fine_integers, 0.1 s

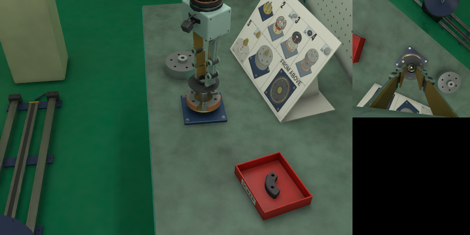R 884 167 142, 0 0 -100, -51 86 0, 36. Camera 725 -929 999, 4 73 -68, 100 -9 -3
88413,16683,14214,-8273,30283,6,3636

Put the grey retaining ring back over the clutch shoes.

88410,16722,13999,-8274,30281,2,2349
